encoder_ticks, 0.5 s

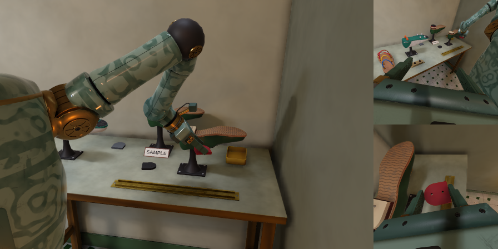R joints 39 130 -78 129 77 -82 -13, 119 -665 173, -30 -65 -69, -90 43 -1, 60. L joints 57 55 -30 127 -83 67 -51, 405 95 346, 6 -94 -33, -100 -4 -7, 110. Torso joints 284. Base. Camera -555 -99 576, 75 -56 -34, -59 -81 2
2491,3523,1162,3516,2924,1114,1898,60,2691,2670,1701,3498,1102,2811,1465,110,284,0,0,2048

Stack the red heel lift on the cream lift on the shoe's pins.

2565,3599,1277,3526,2959,1202,1571,50,2691,2670,1701,3498,1102,2811,1465,110,284,0,0,2048
